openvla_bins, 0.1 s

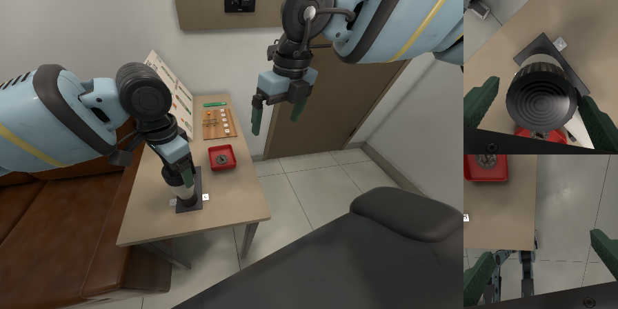R 112 -79 389, 0 67 74, 90 -33 29, 110. L -140 42 397, -1 68 74, -73 -51 46, 92. Base. Head -23 48. Camera 1261, 0 -67 -74

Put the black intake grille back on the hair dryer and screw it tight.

128 128 128 128 128 128 255 127 121 120 128 128 128 214 128 128 128 128 128
